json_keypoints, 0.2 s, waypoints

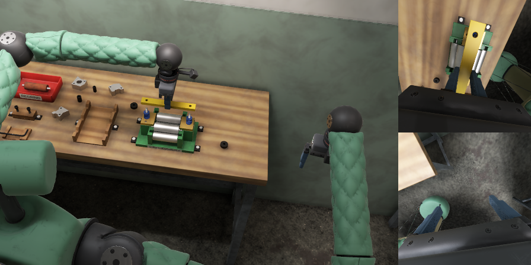R 509 -714 235, 0 0 -100, 0 -100 0, 110. L 695 -174 170, 0 0 -100, -99 -13 0, 26. Base. Camera -305 -482 1228, 64 12 -76, 25 -97 6
{"right": {"points": [509.7, -714.5, 355.4, 509.5, -649.4, 235.5, 509.4, -779.4, 235.4]}, "left": {"points": [694.3, -174.3, 290.3, 672.2, -177.0, 170.2, 717.6, -171.1, 170.4]}, "base": [0.0, 0.0, 0.000]}

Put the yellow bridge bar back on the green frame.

{"right": {"points": [510.5, -714.4, 355.2, 510.1, -649.3, 235.3, 510.0, -779.3, 235.2]}, "left": {"points": [686.6, -175.3, 284.4, 676.8, -176.4, 164.4, 696.6, -173.9, 164.4]}}
